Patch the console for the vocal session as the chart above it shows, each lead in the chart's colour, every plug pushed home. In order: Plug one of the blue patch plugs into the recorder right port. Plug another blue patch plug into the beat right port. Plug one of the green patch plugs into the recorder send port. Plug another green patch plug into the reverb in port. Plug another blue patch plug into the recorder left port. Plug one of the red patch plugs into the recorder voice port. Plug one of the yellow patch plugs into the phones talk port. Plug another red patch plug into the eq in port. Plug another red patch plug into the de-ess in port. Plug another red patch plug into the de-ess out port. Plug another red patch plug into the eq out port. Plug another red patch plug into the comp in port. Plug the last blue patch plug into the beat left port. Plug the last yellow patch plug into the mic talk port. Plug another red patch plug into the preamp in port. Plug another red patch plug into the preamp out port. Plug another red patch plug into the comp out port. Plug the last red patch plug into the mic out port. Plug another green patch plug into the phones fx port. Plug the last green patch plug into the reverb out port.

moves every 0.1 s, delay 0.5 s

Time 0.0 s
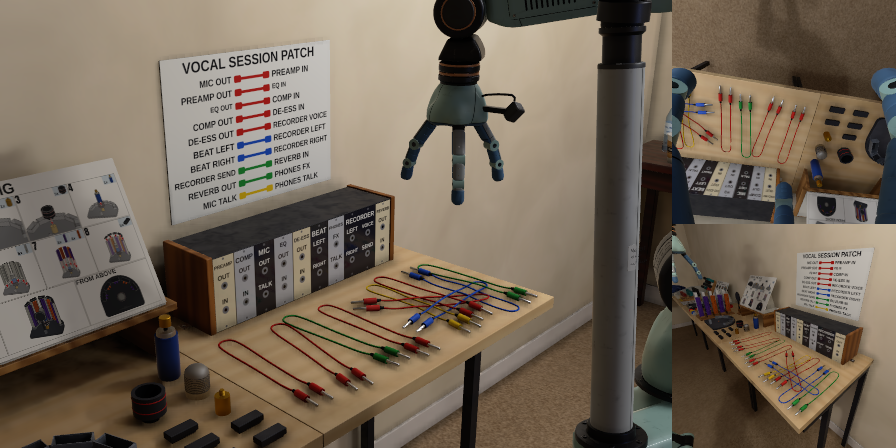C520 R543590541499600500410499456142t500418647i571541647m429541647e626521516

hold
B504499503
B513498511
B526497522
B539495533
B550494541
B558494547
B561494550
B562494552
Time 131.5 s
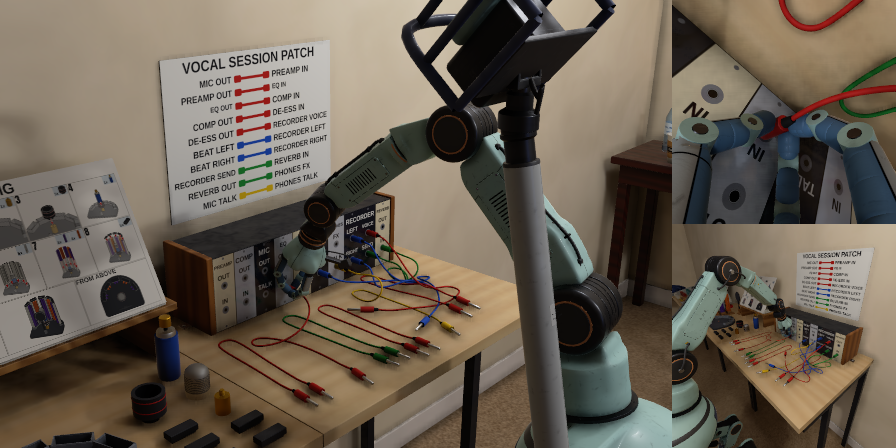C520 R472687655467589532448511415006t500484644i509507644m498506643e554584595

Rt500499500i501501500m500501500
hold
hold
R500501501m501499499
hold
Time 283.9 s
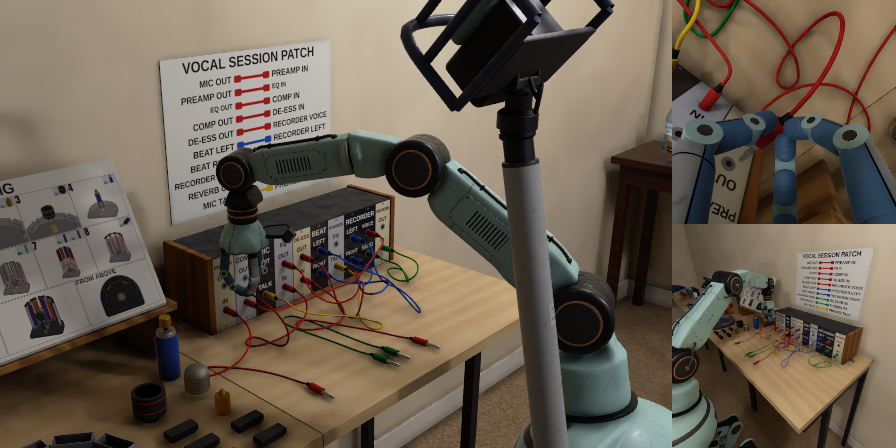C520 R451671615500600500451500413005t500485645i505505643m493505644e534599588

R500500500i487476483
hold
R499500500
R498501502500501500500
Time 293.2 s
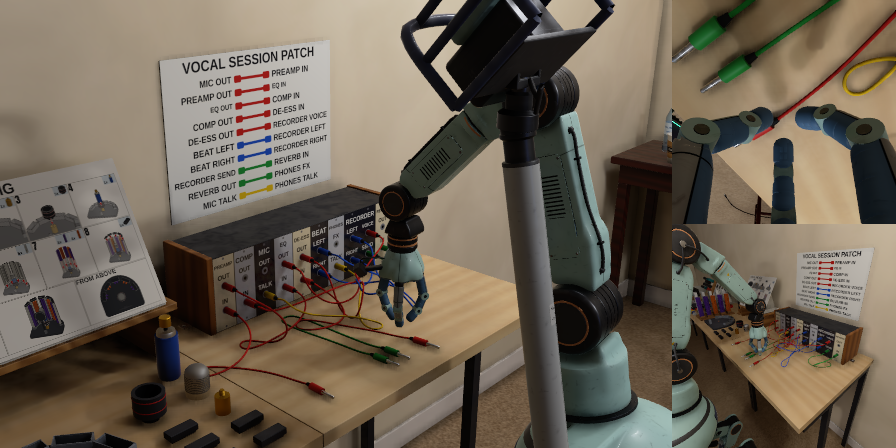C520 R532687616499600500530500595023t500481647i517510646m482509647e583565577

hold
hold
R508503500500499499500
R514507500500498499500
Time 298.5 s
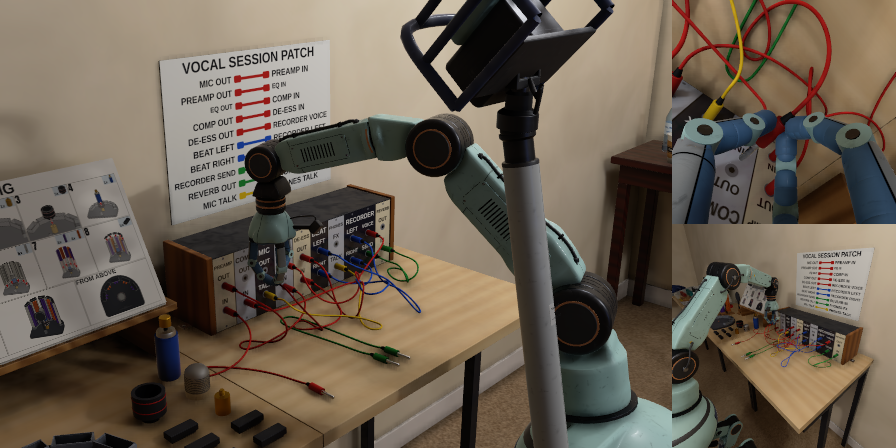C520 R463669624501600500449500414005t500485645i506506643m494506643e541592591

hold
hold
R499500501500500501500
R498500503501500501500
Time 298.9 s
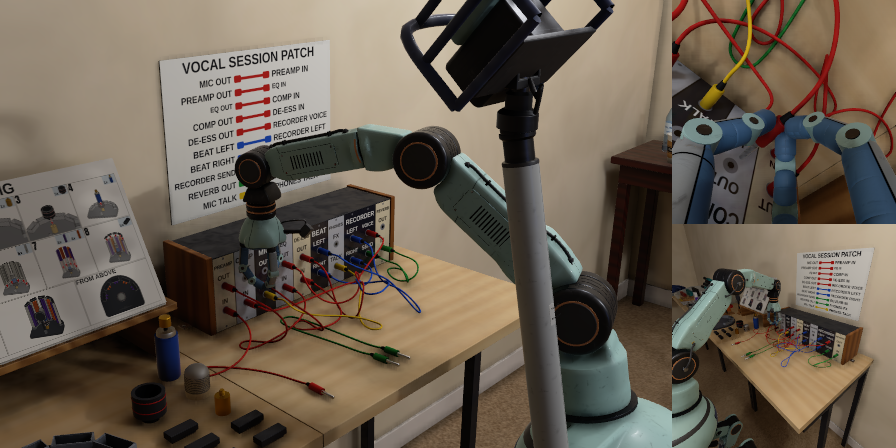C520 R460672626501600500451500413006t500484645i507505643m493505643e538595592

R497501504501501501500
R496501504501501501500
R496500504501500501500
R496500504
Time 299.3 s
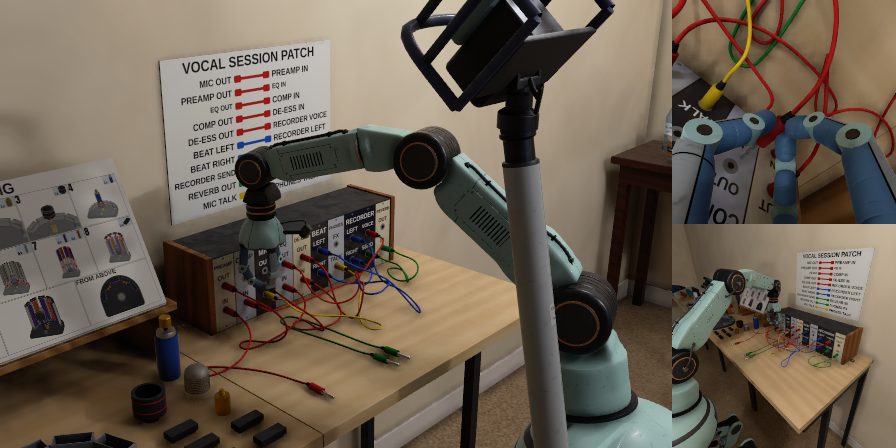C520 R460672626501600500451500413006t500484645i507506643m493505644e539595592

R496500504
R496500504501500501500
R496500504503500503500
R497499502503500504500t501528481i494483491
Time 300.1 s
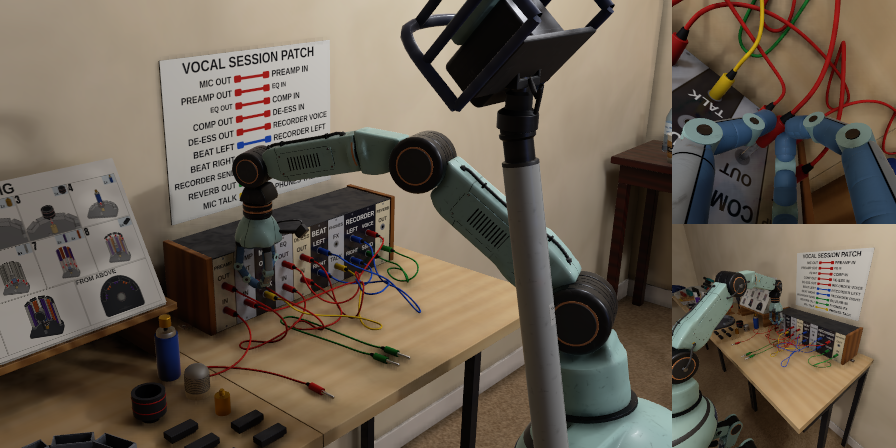C520 R457672630498600503450501413006t500484645i507506643m493505644e537597593

R499500501502500502500
R498500502506500505500
R498500503509500508500
R497499503509500510500t501528482i491481490m506482491
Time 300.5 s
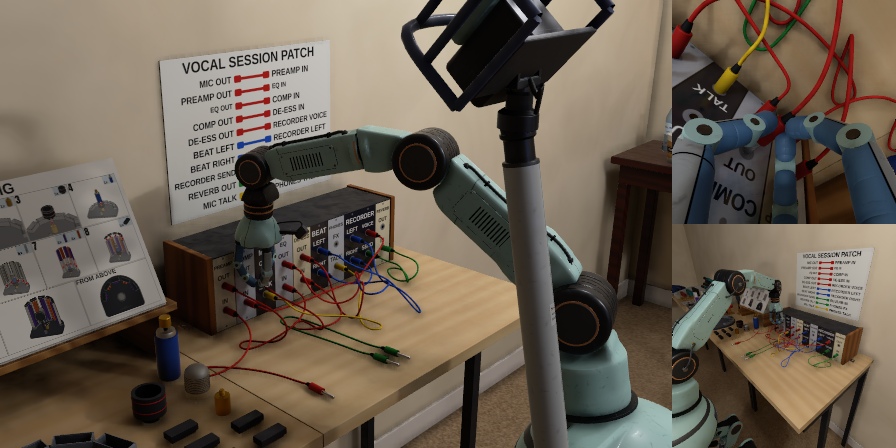C520 R456672630495600505450502413006t500486644i507506643m493506644e538596593

R496499503508500509500t501517490i492492495m506492495
R497499503505500505500t500501500i498497499m501498499
Rt500495501i501500499m499501499
Rm498500500
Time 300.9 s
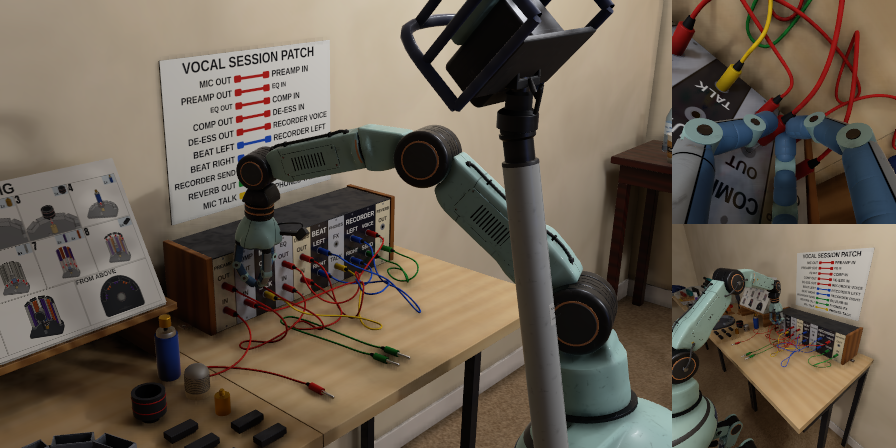C520 R456672631490599510450504414006t500486644i507506643m493506644e541592591

hold
hold
R500502501501500502500i498499499
R502503500505500506500
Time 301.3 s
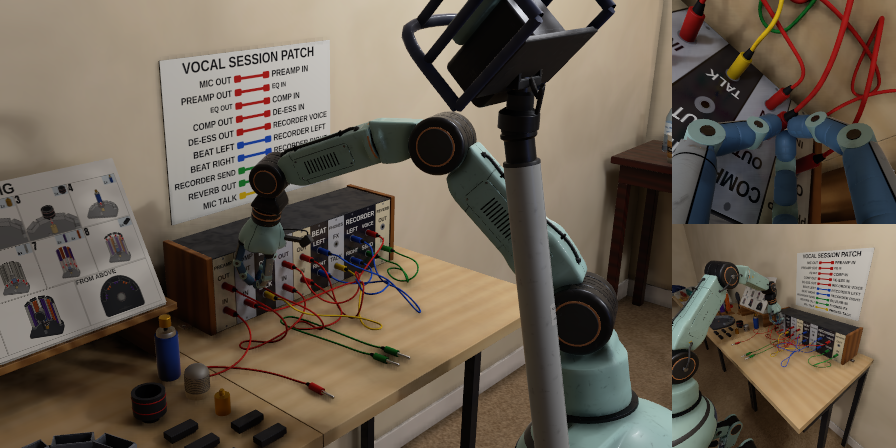C520 R455671632481596519449507414005t500489643i509508645m493506644e545588589

R503504499509500509500i497498499
R503504498510500510500
R502504499508499509500
R501503500504499505500i499497500
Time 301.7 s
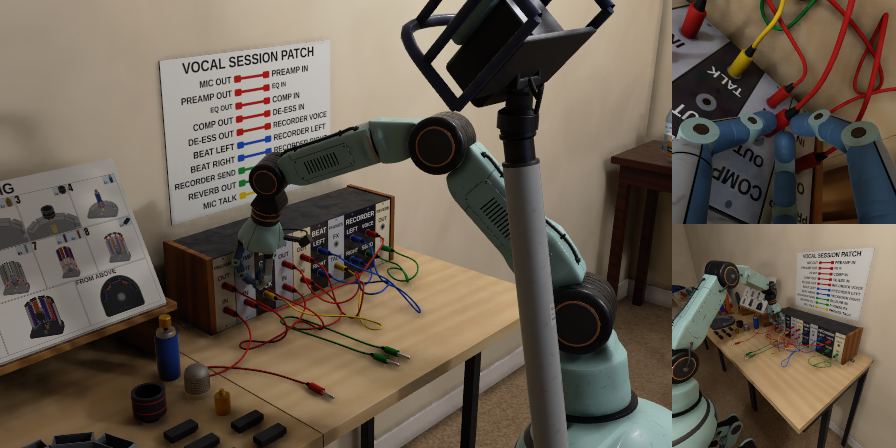C520 R454672632480596520449507414011t500484644i510508644m491506644e545587589

hold
Rt500501500i500496500
Rt500495502i508499503m500499502
Ri508500503
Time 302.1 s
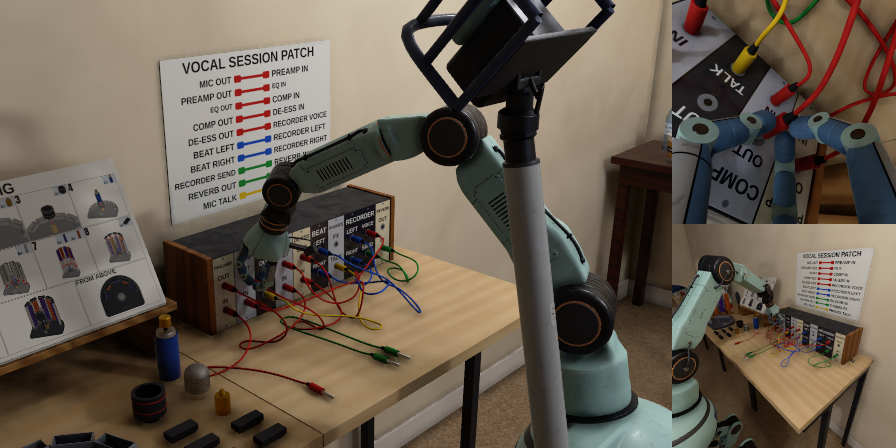C520 R455673631468590531448511415010t500483644i508509643m491506645e551581586

Rm501498502
Rt500502499i498498499m503498498
Rt500515494i482489490m517489488
Rt500525487i471483478m528483475
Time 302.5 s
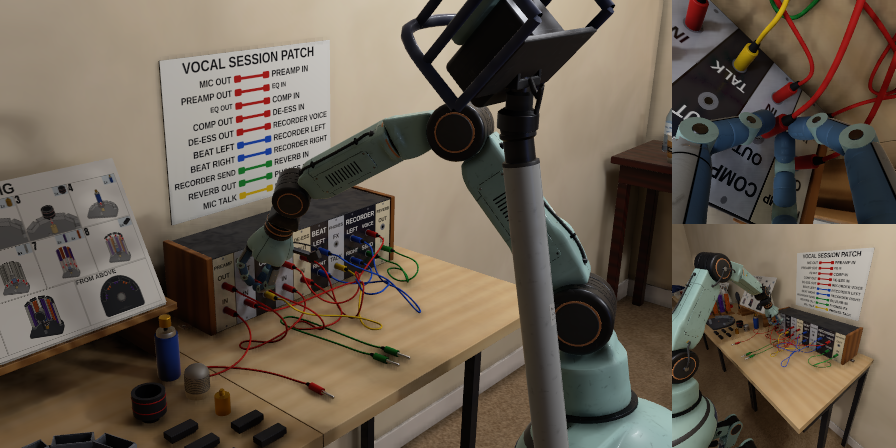C520 R455673631465588533449511415011t500482645i508508644m490506645e552581585

Rt500526484i470482474m530481471
Rm525481475
Rt500522487i477485481m520483482
Rt500520489i478486483m518484484
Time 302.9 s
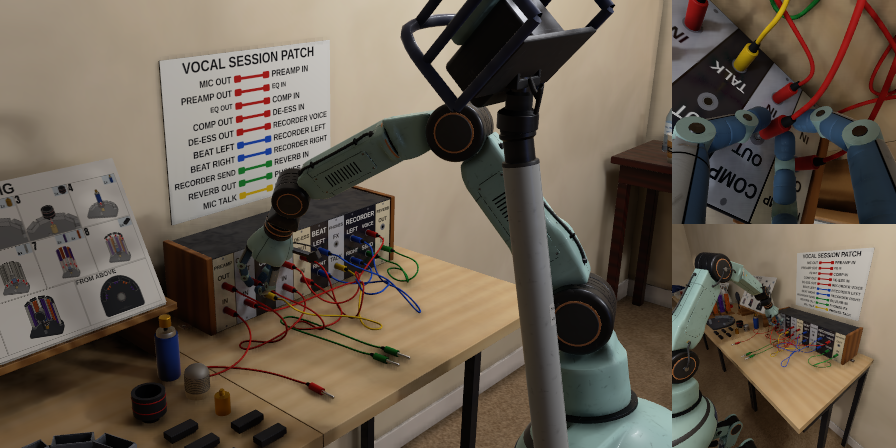C520 R455673632465588533449511415011t500482645i511507645m492506645e552581586

R499500501t500523486i475484479m520482480
R497500503t500525484i473482475m523480476
R495499505
R493499507m522480477
R492500509
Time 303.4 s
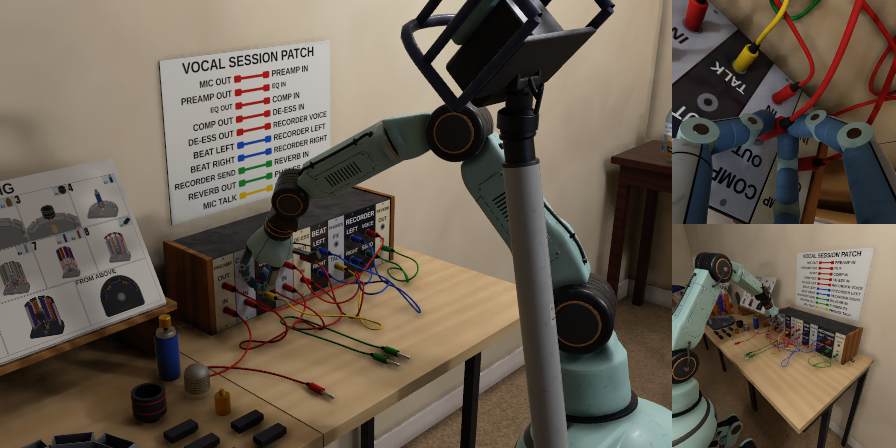C520 R455673632466588533448511415007t500483644i509506644m497506643e552581586

R490500511
R489500511t500524486i471482475m525481475
hold
hold
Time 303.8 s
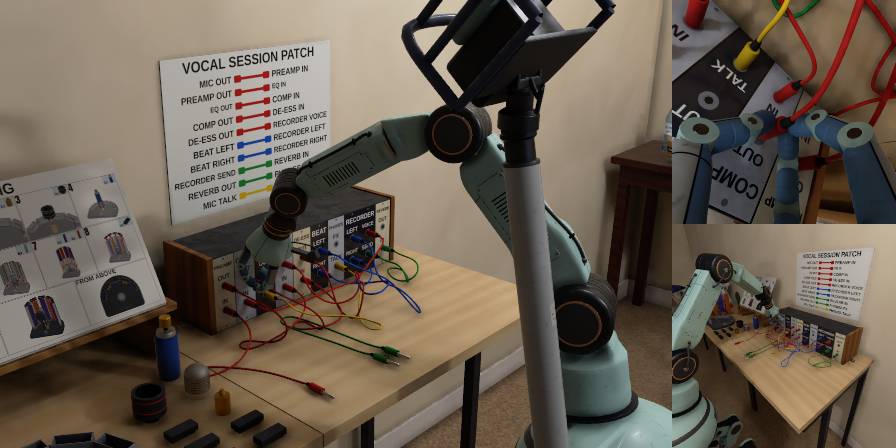C520 R454673632466588532448511415006t500484644i509507644m497506643e550582586

hold
R498500503
R500500501t500518490i477485483m519485483
R500500501t500506497i492495495m507494495
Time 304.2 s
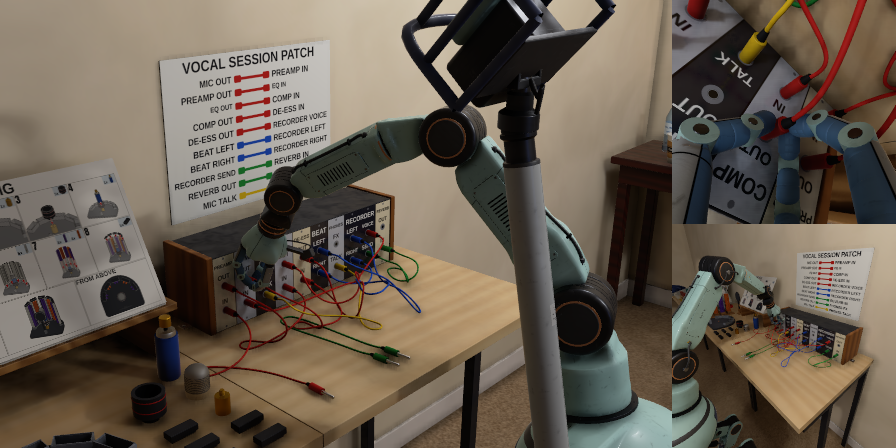C520 R452673634466588532448511415007t500484644i509507644m498507643e549584587

R500500501t500499500i501501500m500501500
hold
hold
hold
R501498500499500499500m501498499
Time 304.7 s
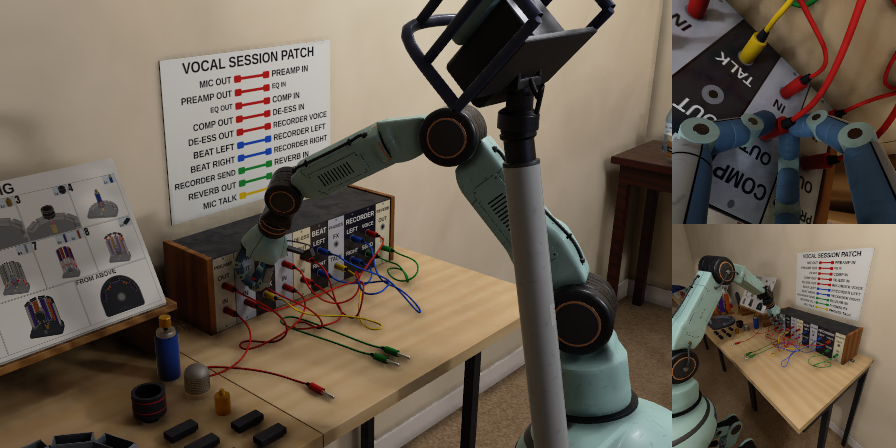C520 R452673634466588532448511415007t500484644i509507644m497507643e549583587

R501496499497500497500i498498500
R503492497495501494500
R505489495493501492500i498497499
R506487491490504492500t500503500i500498499m499500500
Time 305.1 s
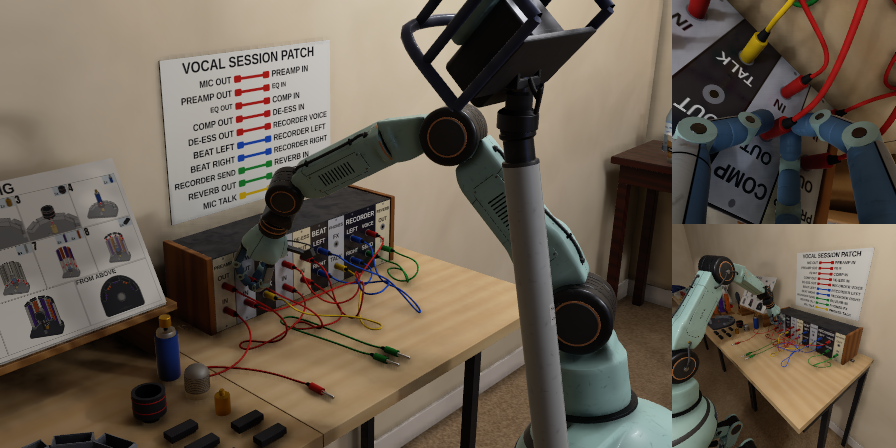C520 R452673634465588533448511415012t500482644i511509644m496509644e549583587

R507486486488510492500t500501501i503501501m492503502
R509486480487519493500t500499502i505502502m490503503
R512487474486528494500t500497502i505502502m490502503
R513490469486537494500i504501501
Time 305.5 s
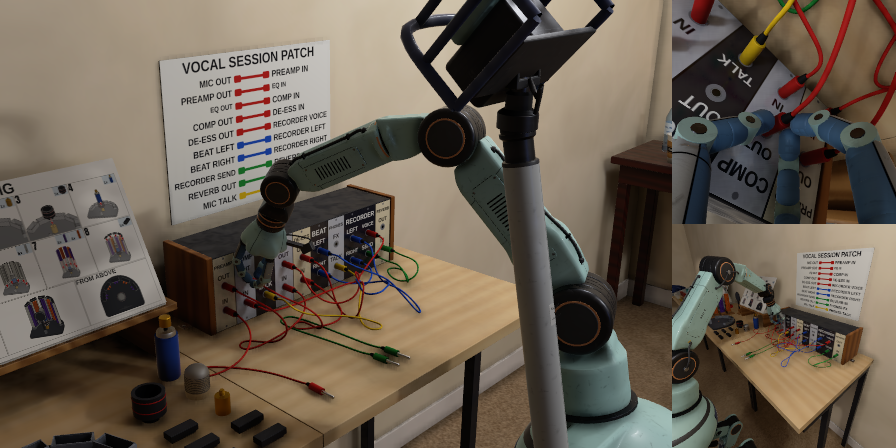C520 R454670633473592527448509415009t500483644i510508645m496507643e548584587

R514495466487543494500t500498501m496500501
R514500464490546495500
R514503463493546496500
R514506463496546498500
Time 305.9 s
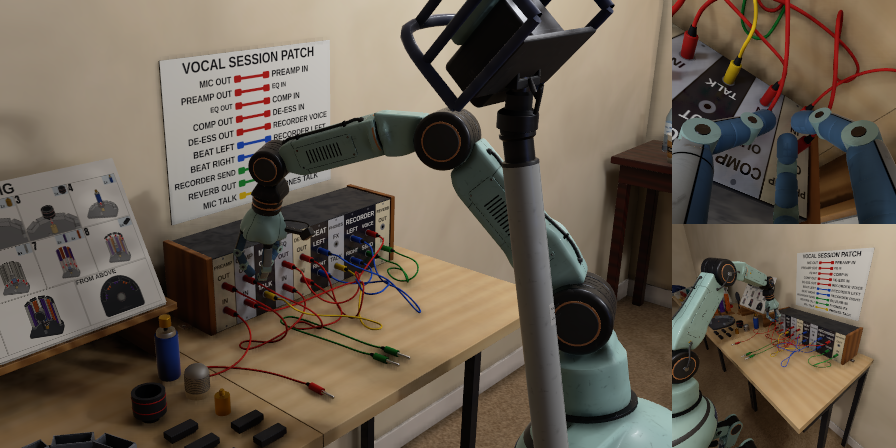C520 R458664624487598513428500431017t500483646i514509646m487509646e547585587

R514508463498547499500
R514511464499547500500
R514514465500546500500
R514516466500547500500
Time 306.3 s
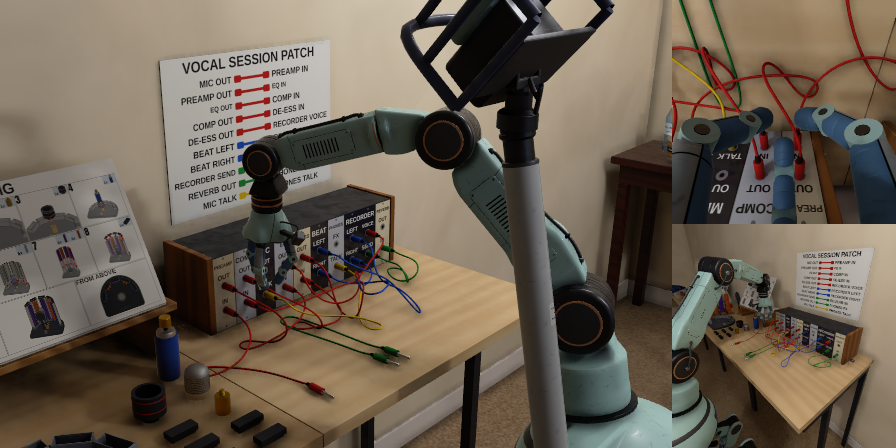C520 R465663608499600502400499490021t500481647i516509646m484509647e547583584

R513518467500547500500
R513520469500547500500
R514523471499547501500
R513523474499547501500
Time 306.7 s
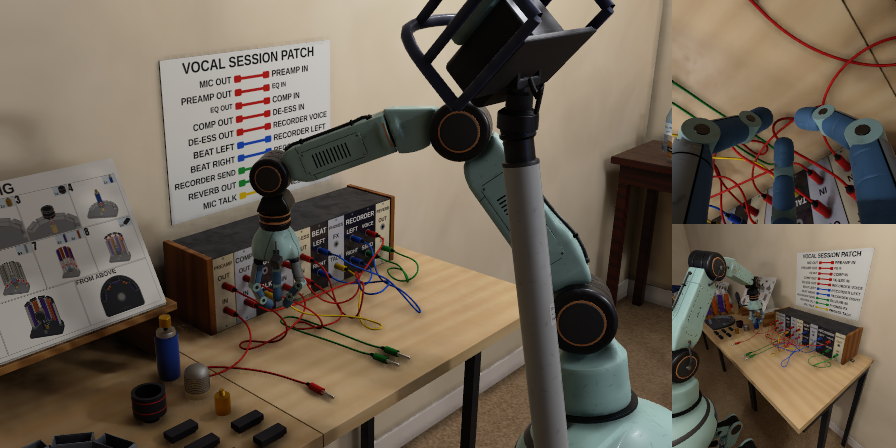C520 R471668593500600501418499557022t500481647i516509646m484509647e552578578

R512522478500546500500
R510521483500543500500
R508520487500537501500
R507517491500529500500
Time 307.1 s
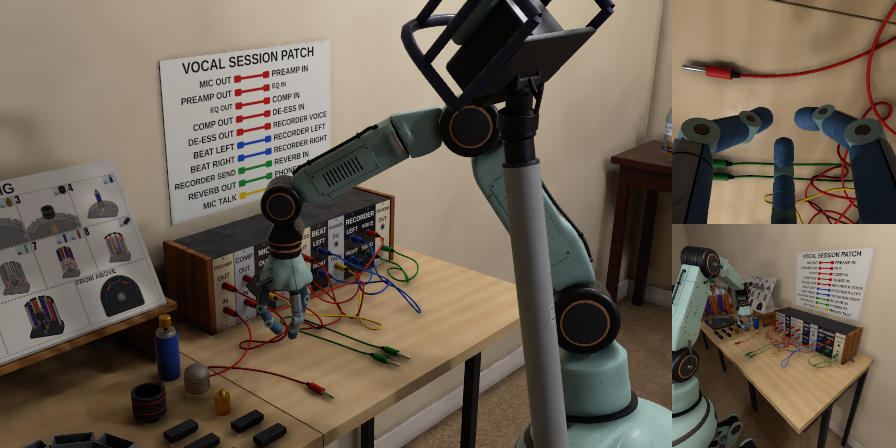C520 R477677579500600501474499597022t500481647i516509646m484509647e555576575

R506512494500519500500
R504508496500510500500
R502505498500504500500
hold
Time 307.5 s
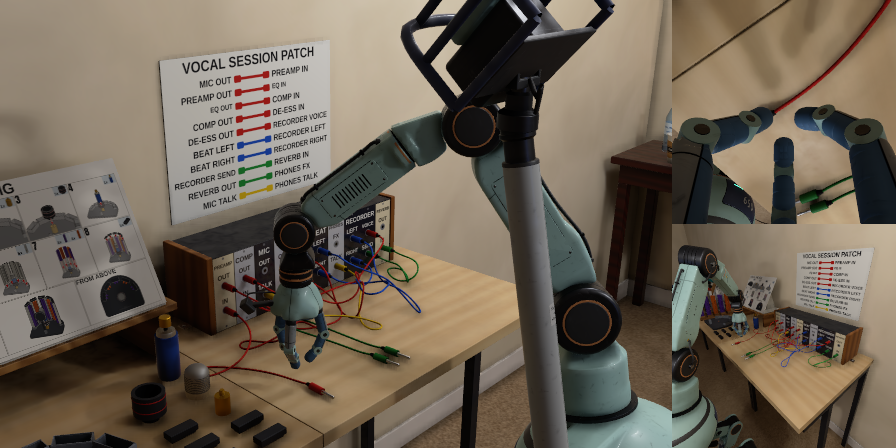C520 R481686571500600500537500593022t500481647i516509646m484509647e554576573

R500501500
hold
hold
R507503498
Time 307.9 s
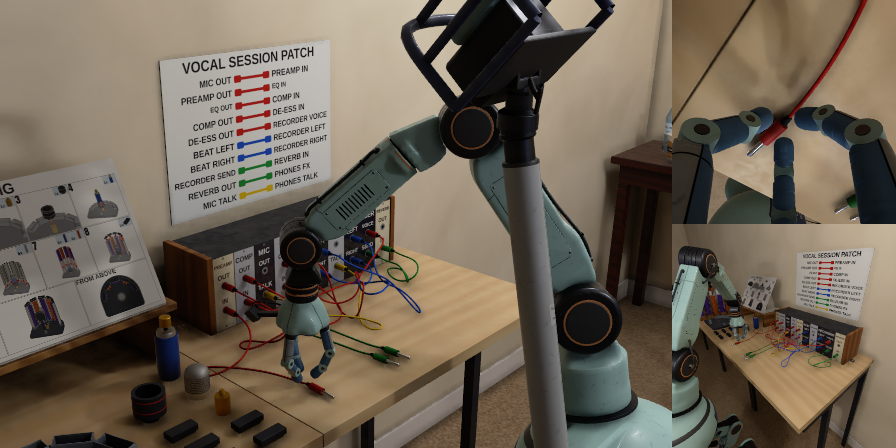C520 R483690569500600500554499584022t500481647i516509646m484509647e553577572

R514507497499499501500
R513510497
R507511498
R502509499
R500506499
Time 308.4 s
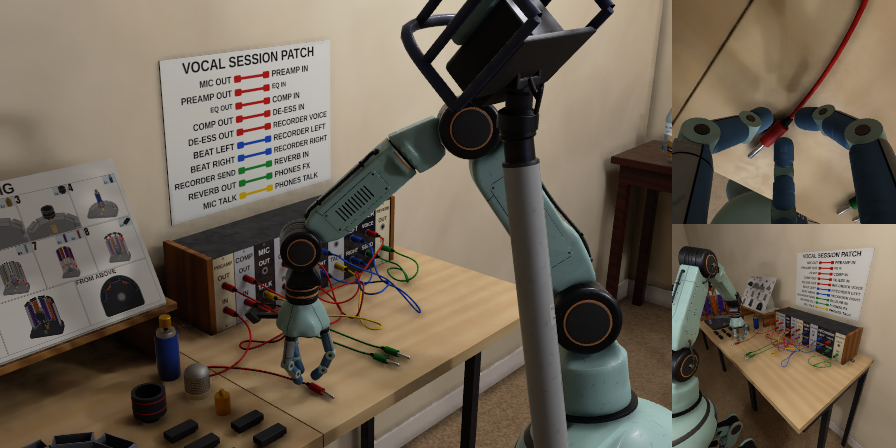C520 R484691569500600500554499584022t500481647i516509646m484509647e553576572

R500504500
hold
hold
Rt500505500i496498500m504498500
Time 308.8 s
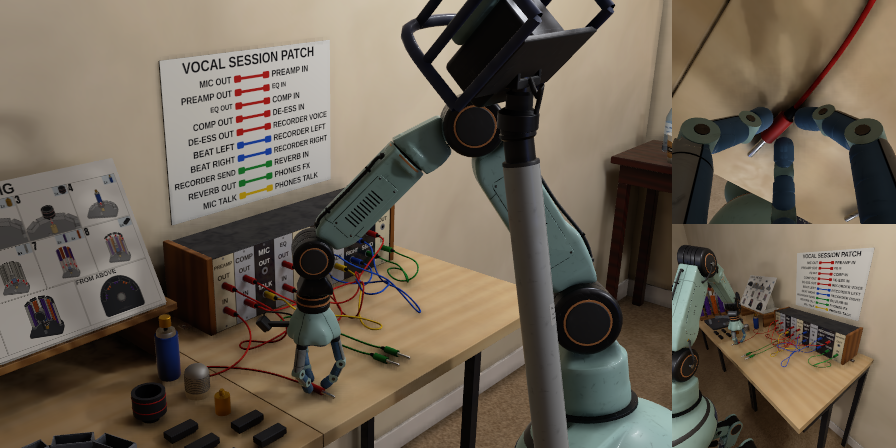C520 R487695568500600500553501585022t500481647i516509646m484509647e554576573

hold
Rt500505500m504498500
Rt500506497i494496497m506496497
Rt500517491i481488488m520488487
Rt500527483i470482476m530481475
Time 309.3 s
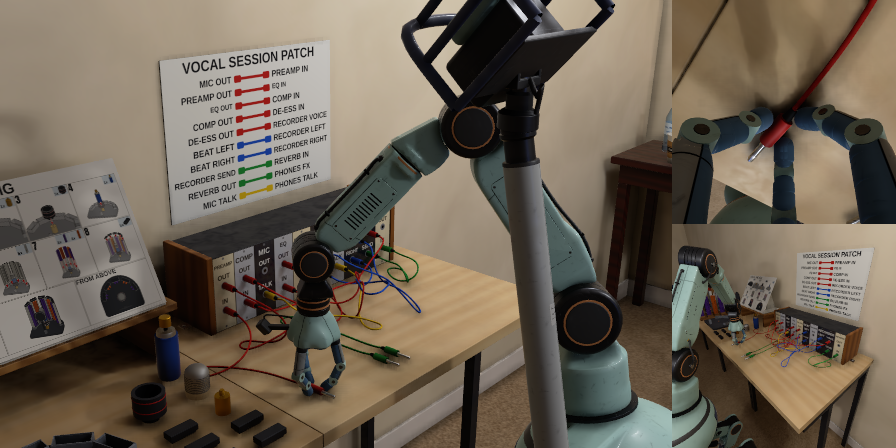C520 R487696568499600499553501585021t500481647i516509646m484509646e554576573

Rt500529480i470480472m528480474
Rt500530480i472480474m521481480
Rm520480480
Rt500528482i474479475
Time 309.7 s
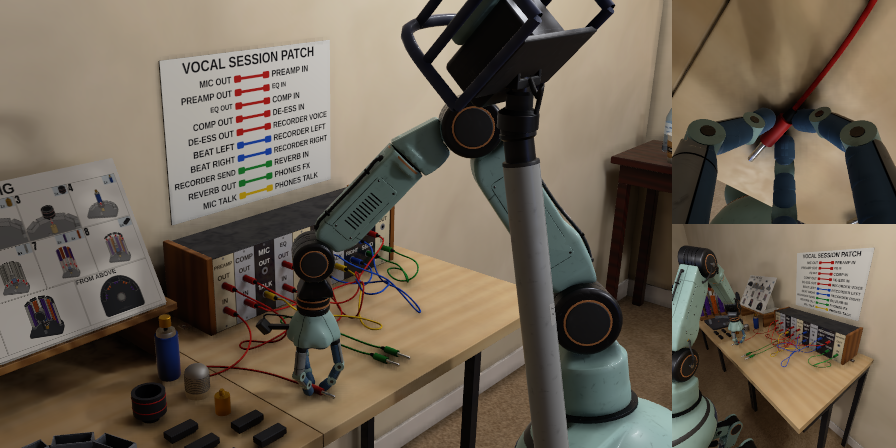C520 R487696568499600499553501585014t500484647i512508646m488508646e554576573

Ri474478475m519479481
R500500500
R500499500
R500496500t500527483i477479478m516479484
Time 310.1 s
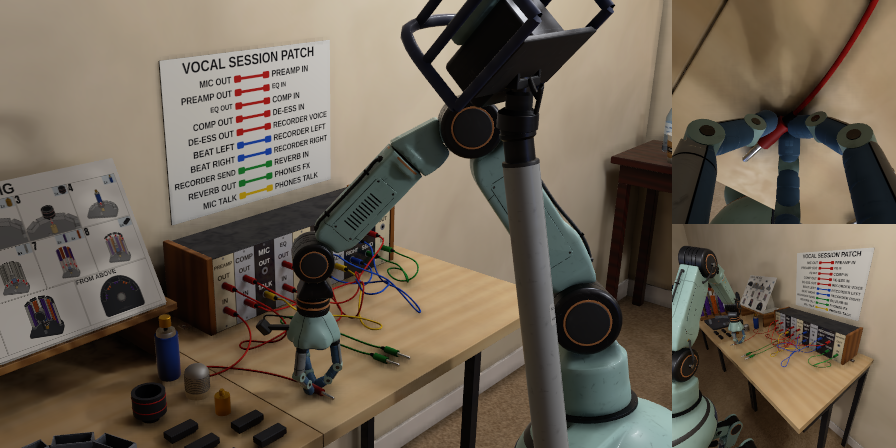C520 R487696568499600499553501585006t500486646i508508644m496508642e553576573

R500491500t500523487i483482485m508482490
R500487500500498500500i484482486m508482491
R499483501500493500500t501524485m507482491
R498479503500487500500t501525485
R498475506500478499500
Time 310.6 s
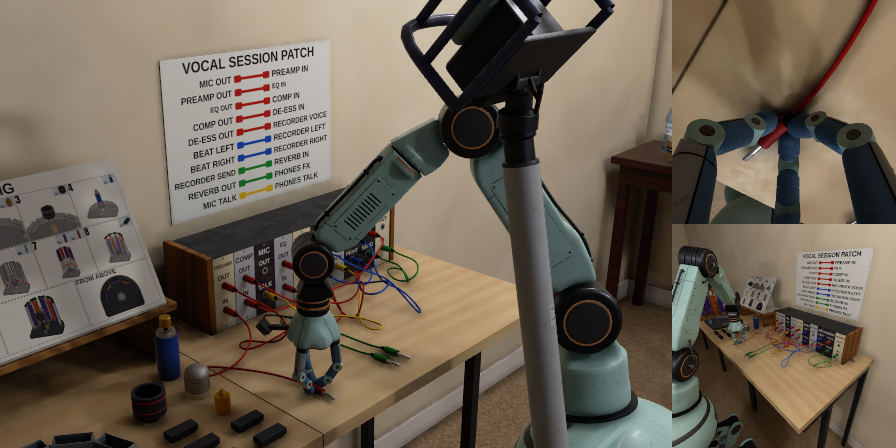C520 R487695568500600500553501585006t500485646i508507644m496507643e554576573

R497472509500470499500t501526484m506482491
R495470515500462500500t501529481i481480482m509480488
R494469521500456500500t501531479i478479479m512479486
R494472527500454500500t501534476i476477476m515477483
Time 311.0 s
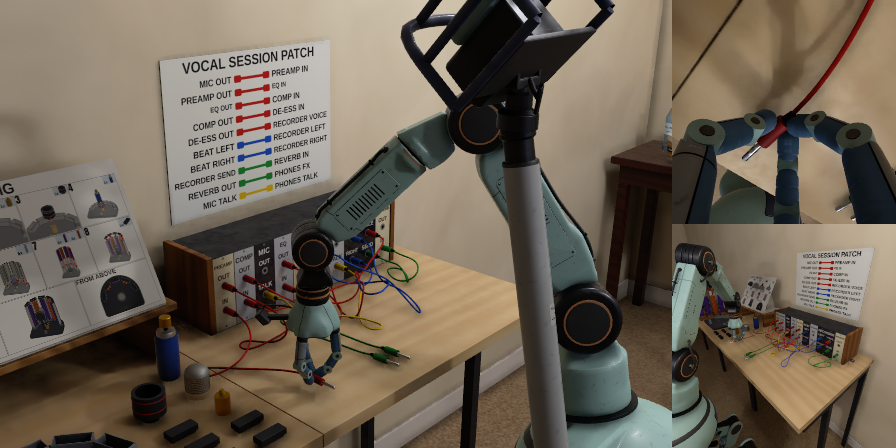C520 R487688568499600500544501590006t500485646i508507644m496507643e558574573

R494477531500453500500t501532478
R494481535500453499500t501530479m514477483
R494484536500454499500t501531479
R494488538500454500500
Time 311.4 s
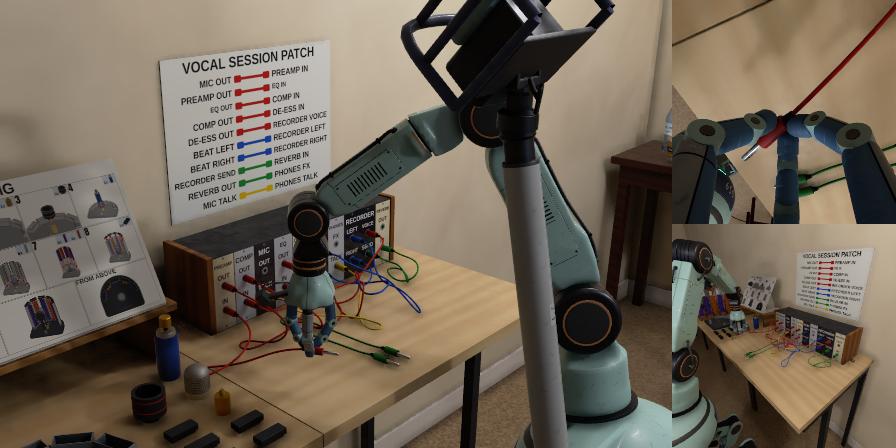C520 R485675575500600500491500600006t500485646i508507644m495507643e562572574

R495491539500453500500t501531479i478478477m513477484
R494493540500453500500
R493495539500454500500
R493498539501454500500t501531478i479477477m512476485
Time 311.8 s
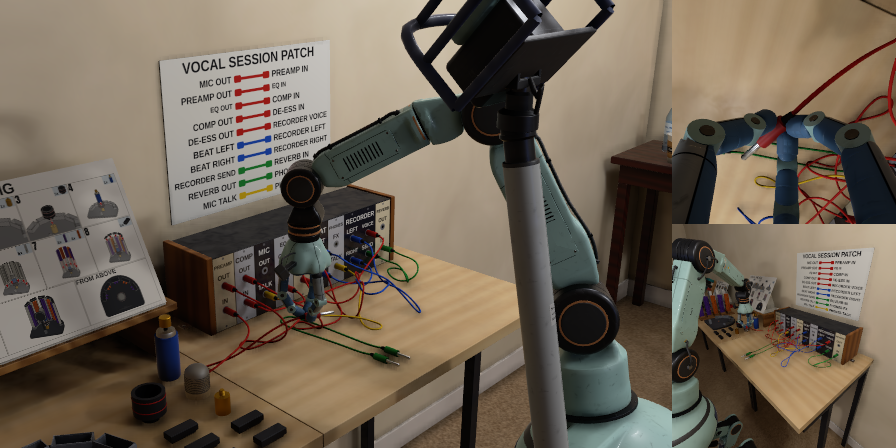C520 R483666589500600499429501570006t500485646i507506644m495506643e563572577

R493501539501454500500
R492504538500454500500
R490506537500454501500t501531478i480477478m511476485
R490509533500458501500
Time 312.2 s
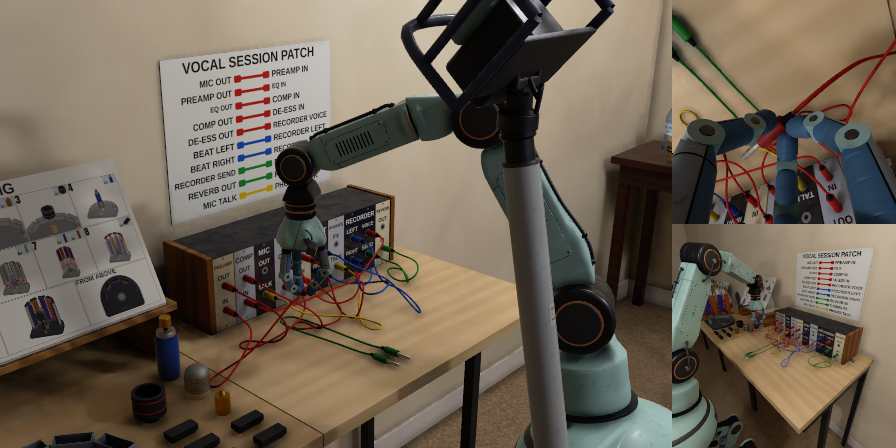C520 R480663607500600499400500508006t500485646i507506644m495506643e559575582

R490510529501464500500
R490511523501474500500t501531478i482477480m511476485
R490511517500482501500
R492510513500491501500
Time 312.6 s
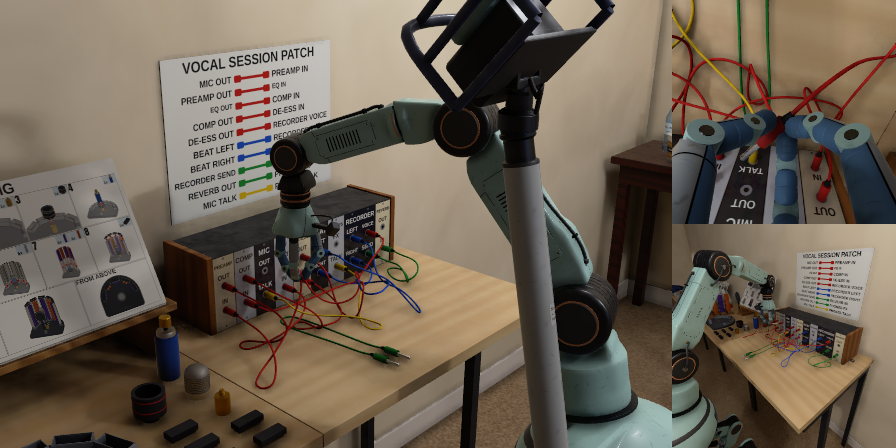C520 R477664623500600499418499443005t500485646i506505643m494506644e553581588

R494509509501497500500
R495506506
R496504503t501532478i484477481m510476486
hold
